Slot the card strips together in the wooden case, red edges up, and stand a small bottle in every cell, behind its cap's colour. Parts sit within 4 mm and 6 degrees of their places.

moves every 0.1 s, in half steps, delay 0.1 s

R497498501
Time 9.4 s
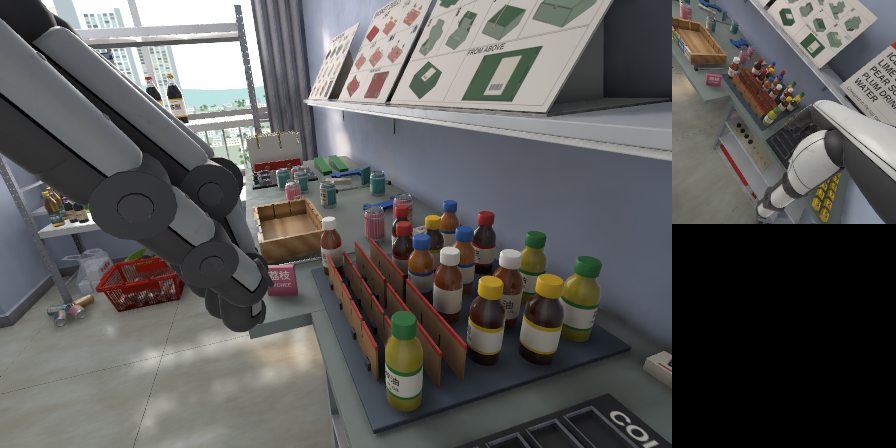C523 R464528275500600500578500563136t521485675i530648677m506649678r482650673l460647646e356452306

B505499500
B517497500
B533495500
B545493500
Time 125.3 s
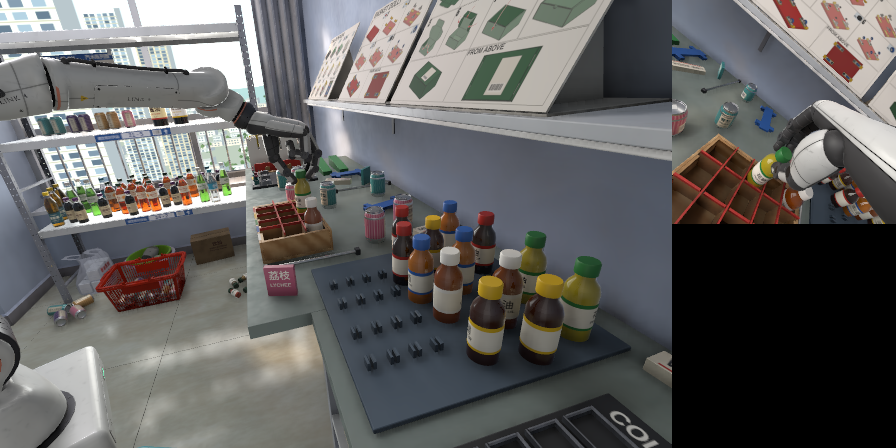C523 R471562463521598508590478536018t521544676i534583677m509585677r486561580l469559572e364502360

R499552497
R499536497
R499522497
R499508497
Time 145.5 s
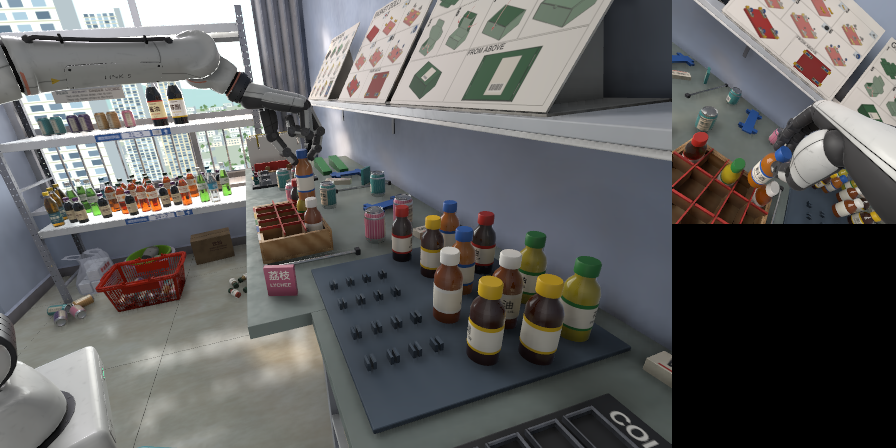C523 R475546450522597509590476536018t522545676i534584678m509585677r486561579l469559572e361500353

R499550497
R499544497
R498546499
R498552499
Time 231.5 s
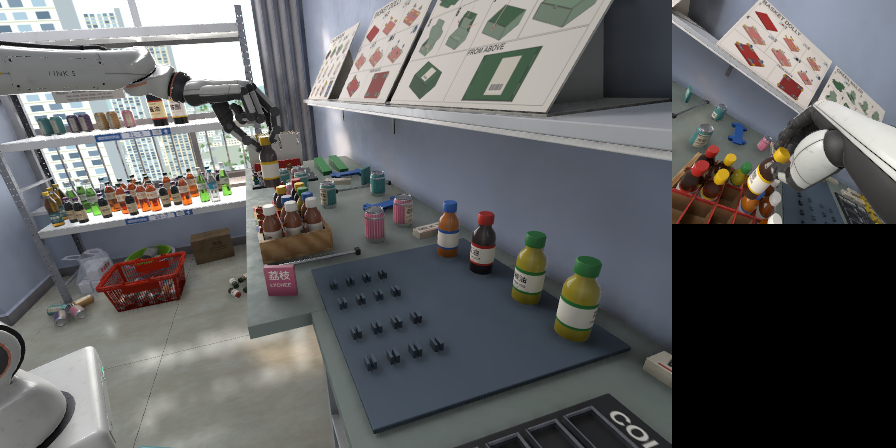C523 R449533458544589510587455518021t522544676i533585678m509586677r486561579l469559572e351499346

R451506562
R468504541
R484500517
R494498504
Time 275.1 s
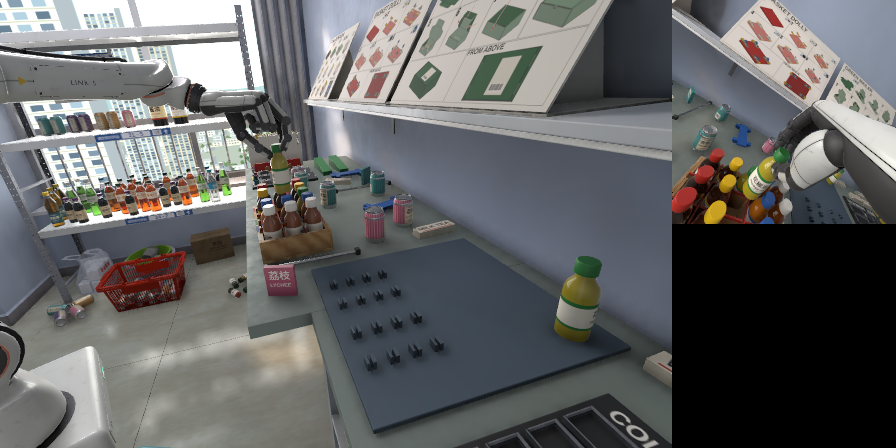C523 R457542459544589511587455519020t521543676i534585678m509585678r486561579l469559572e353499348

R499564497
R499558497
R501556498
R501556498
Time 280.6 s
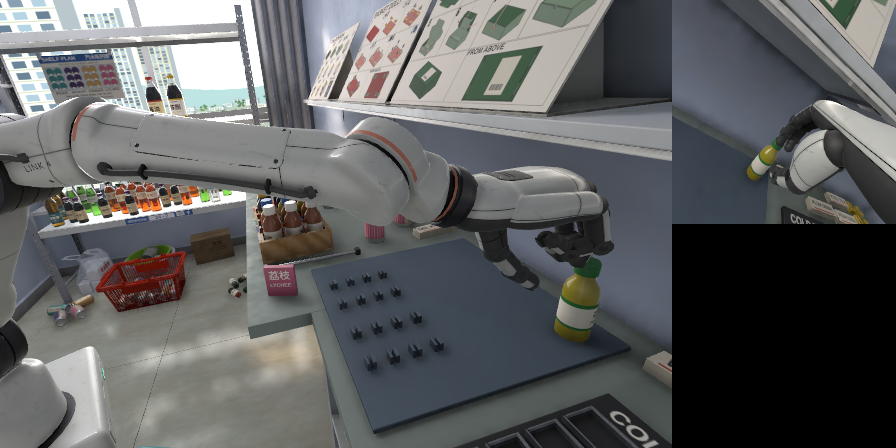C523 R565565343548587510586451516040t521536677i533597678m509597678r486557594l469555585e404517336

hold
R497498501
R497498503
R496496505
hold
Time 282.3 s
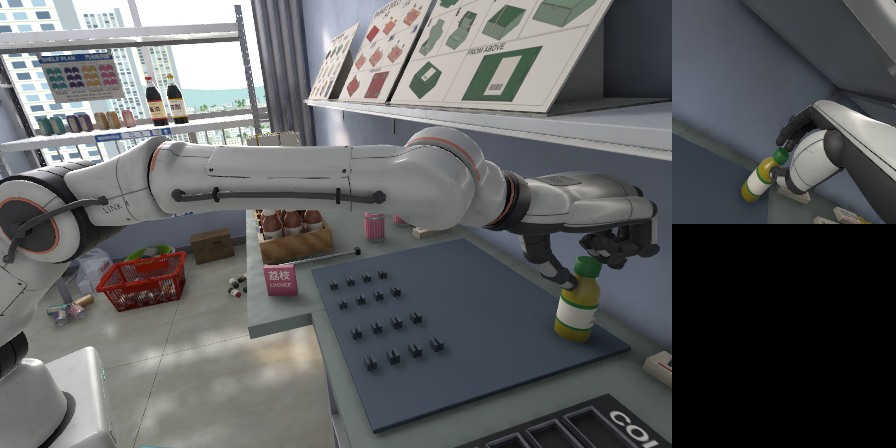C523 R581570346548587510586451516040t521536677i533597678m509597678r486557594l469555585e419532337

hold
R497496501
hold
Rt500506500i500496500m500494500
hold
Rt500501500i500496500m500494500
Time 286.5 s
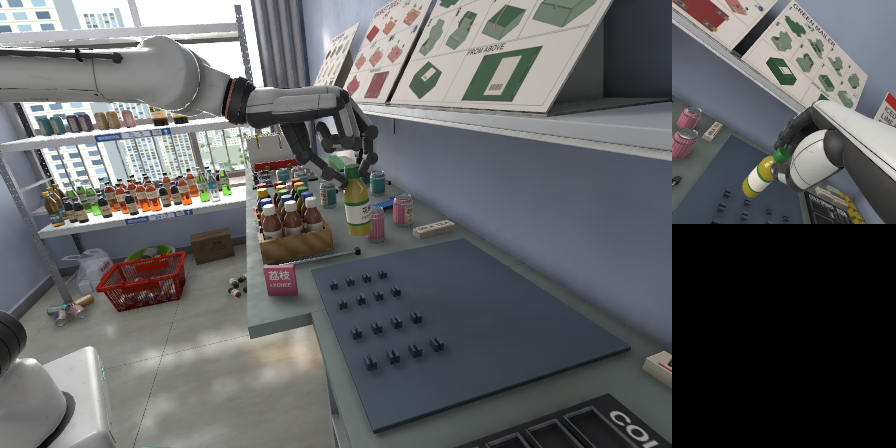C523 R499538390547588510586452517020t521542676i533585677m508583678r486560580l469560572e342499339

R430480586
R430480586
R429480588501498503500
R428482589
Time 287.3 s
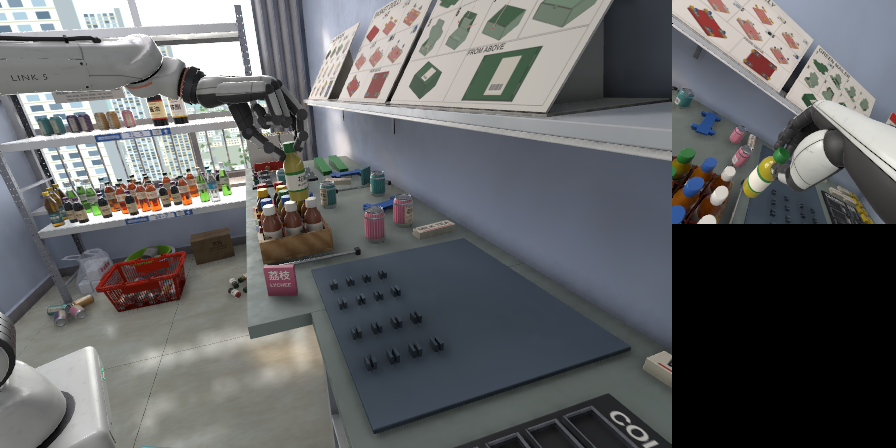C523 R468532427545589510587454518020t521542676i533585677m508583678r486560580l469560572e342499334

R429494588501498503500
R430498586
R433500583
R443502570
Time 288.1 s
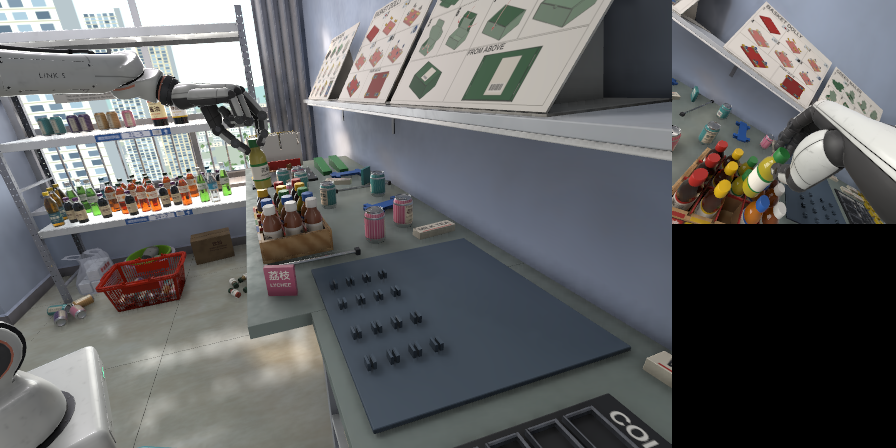C523 R445534455544589510587455518020t521542676i533585677m508583678r486560580l469560572e350498342

hold
hold
hold
hold
R502498494
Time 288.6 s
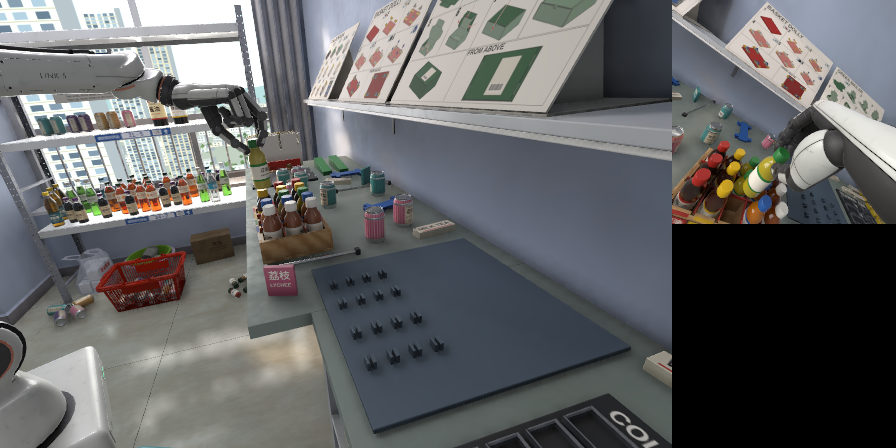C523 R445534455543589510587455519020t521542676i533585677m508583678r486560580l469560572e350498342

hold
hold
hold
R502512496500500504500
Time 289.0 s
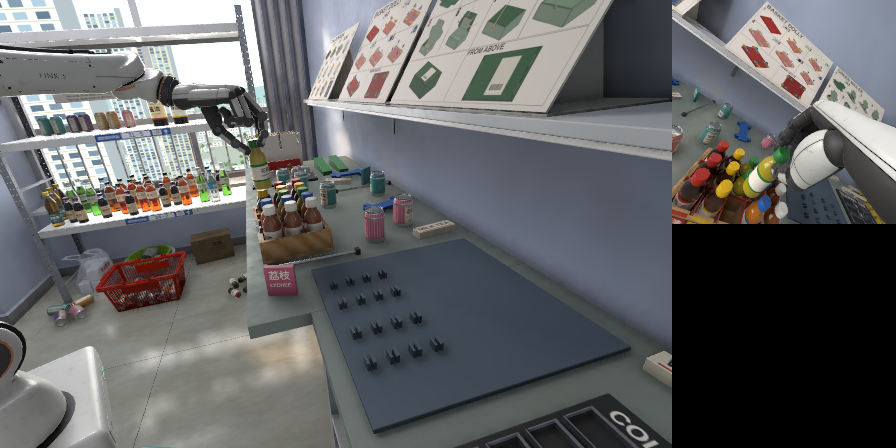C523 R445534455543589510587455519020t521542676i533585677m508583678r486560580l469560572e349498341

R503528497499500508500t500517495m500493497
R503546497
R503556499498500504500
R501562498
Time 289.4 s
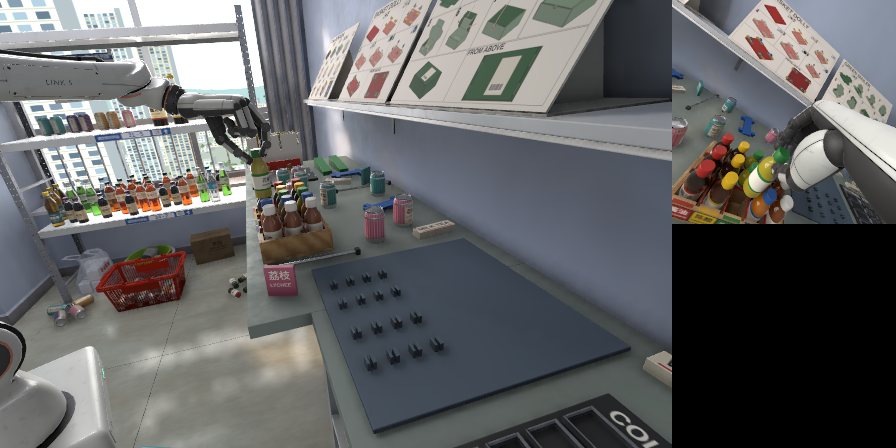C523 R445543455539591509589459519020t520543676i533585677m509583678r486560580l469560572e350499342

R499560497
R499552497
R499544497
R501544498
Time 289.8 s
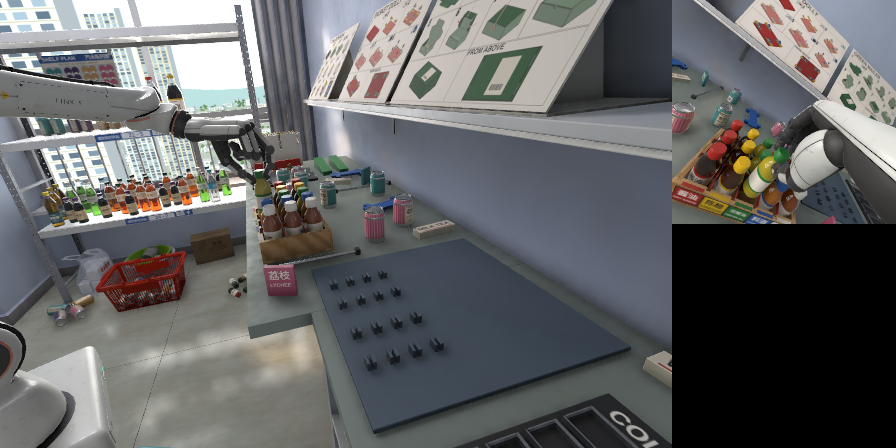C523 R445556455539592509589460519020t520543676i533585677m509583678r486560580l469560572e350498343

R501550498
R499552497
R499544497
R498532499
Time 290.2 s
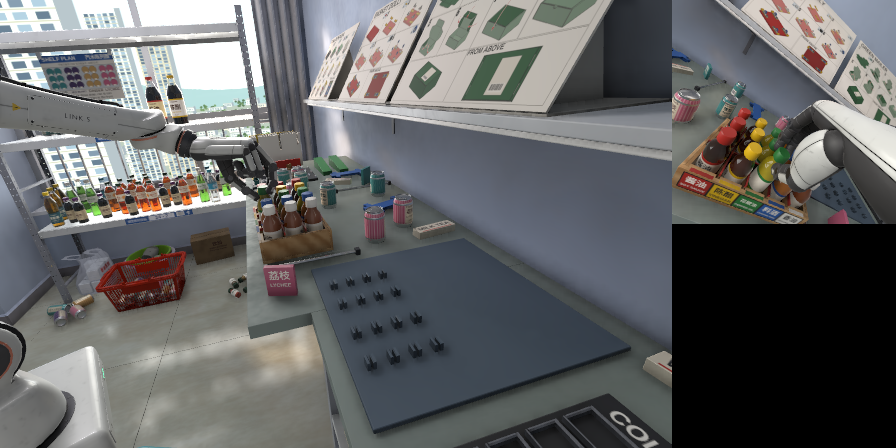C523 R445567455539592509590460519020t520543676i533585677m509583678r486560580l469560572e351499345

R501520498
R499508497
R499500497
hold
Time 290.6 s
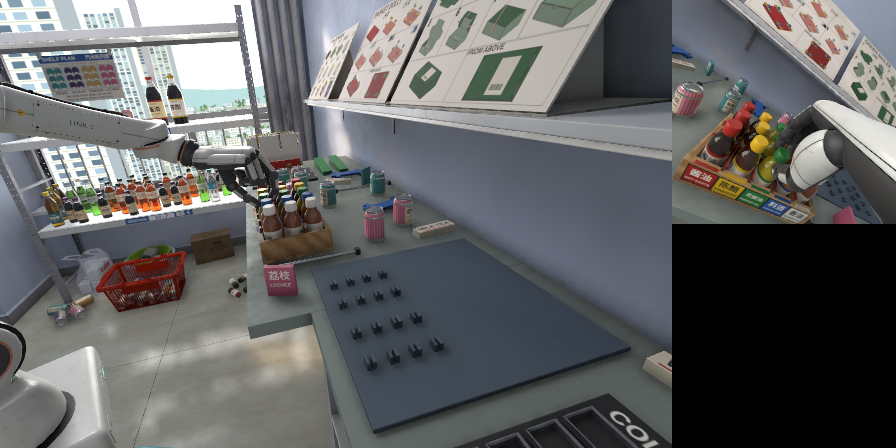C523 R445570455539592509589460519020t520543676i533585677m509583678r486560580l469560572e351499345

hold
Rt500508498i499496499m500496498
Rt501500500i500499500m500499500
Rt500499500i500501500m500501500
R501496498t500499500i500502500m500502500
R501484498t500499500i500502500m500502500
R499468497t500498500i500503500m500503500
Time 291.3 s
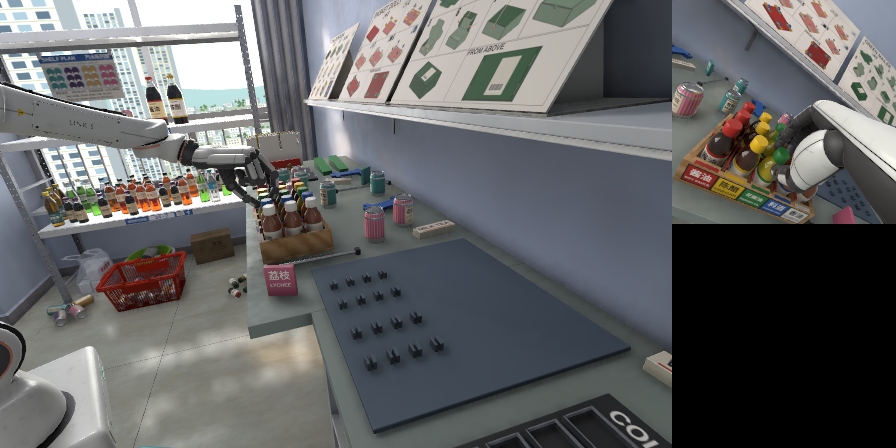C523 R445569455539592509590460519025t520539677i533587678m509585678r486560580l469560572e351499345

R497450497t500494500i500507500m500510500r500500504l501498504
R495442496t501495500i500507500r500498505l500498504
R492432494t501498500r500496506l501497508
R485422494t501502500r500498508l500499505
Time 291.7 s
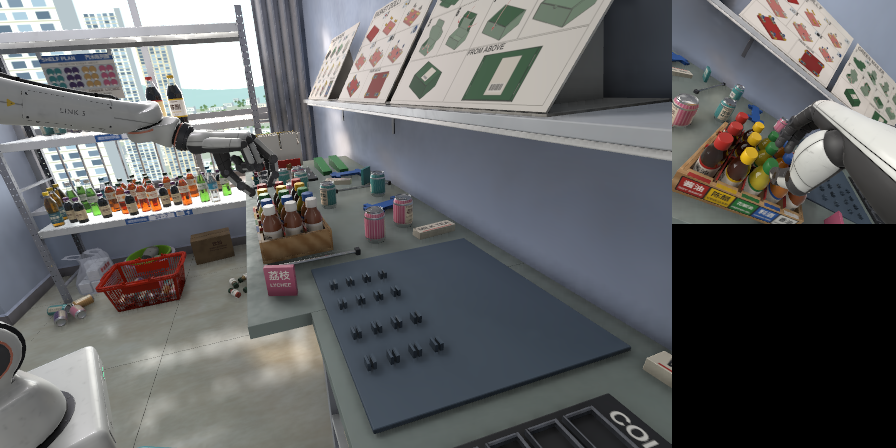C523 R444556454539592509589460519039t521535677i533595678m509595678r486558585l469557577e350498342

R483416493l500500504
R485420494t500502500r500501505l500500502
R487436495r500500503l501500502
R491456496l501500502
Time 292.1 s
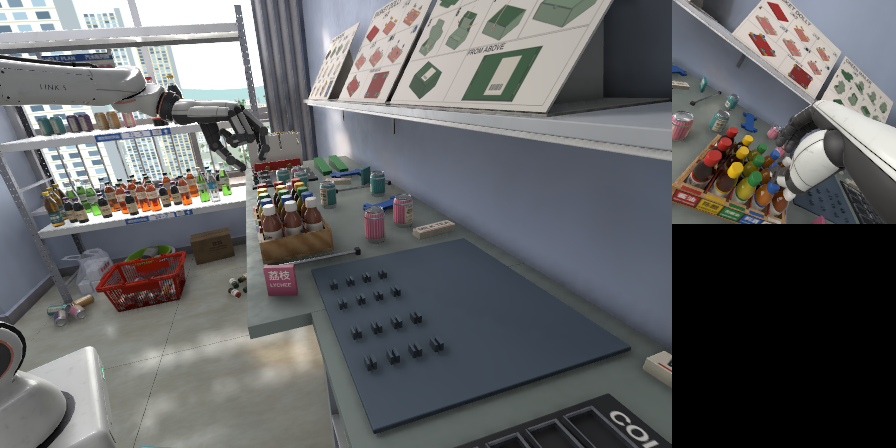C523 R441540453539592509589460519037t521537677i533595678m509595678r486558592l469557582e349499340

R497478497r500500501l501500502
Rl500499502
Rr500500501
hold
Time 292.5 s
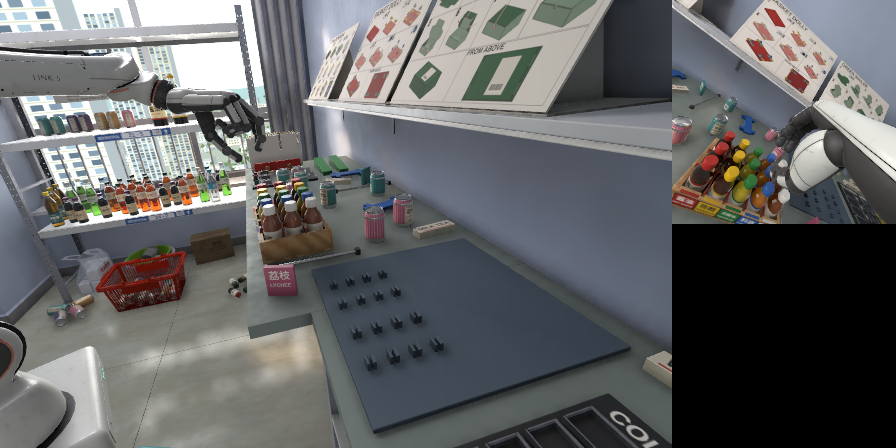C523 R440537453539592509589460519036t521537677i533595678m509595678r486557594l469556584e349499340

hold
Rl501500500
hold
hold
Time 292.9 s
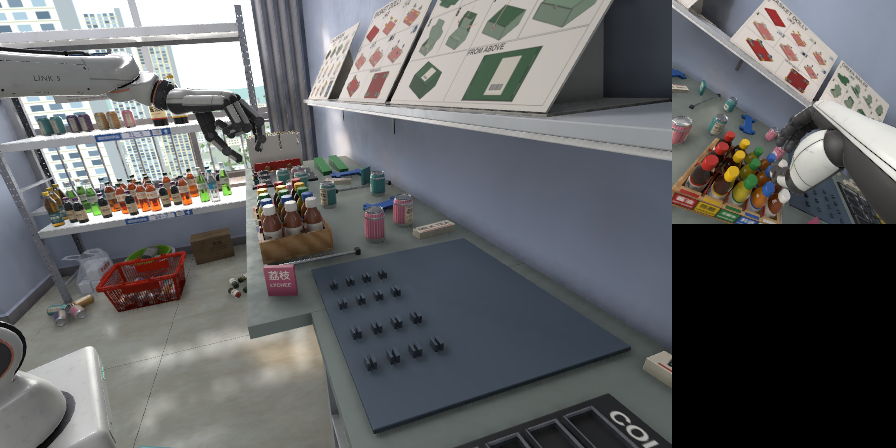C523 R440537453539592509589460519036t521537677i533595678m509595678r486557594l470556584e349499340

hold
hold
hold
hold
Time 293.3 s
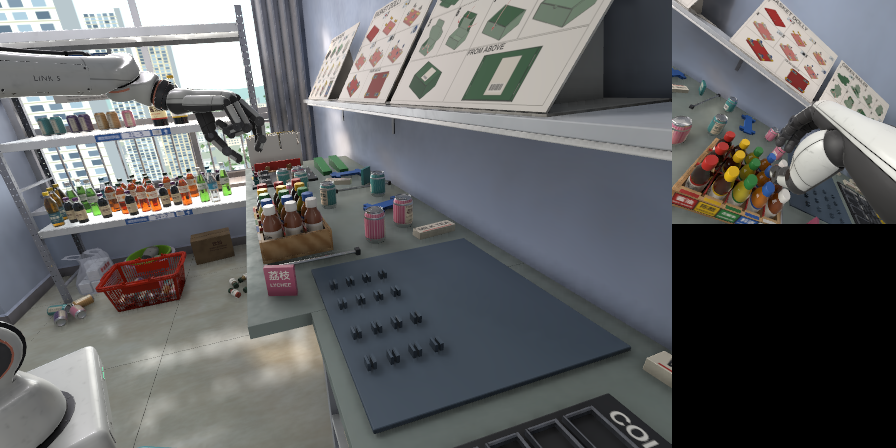C523 R440537453539592509589460519036t521537677i533595678m509595678r486557594l470556584e349499340

done
